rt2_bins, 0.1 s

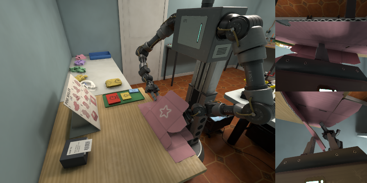R 315 -3 109, -3 90 -44, -90 -22 -39, 40. L 309 179 18, 74 -27 -61, 34 94 0, 0. Base. Camera 730 684 667, -29 -80 -53, -94 35 0

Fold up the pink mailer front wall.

0 142 129 139 127 151 116 161 128 128 128 128 128 128 255 128 128 128
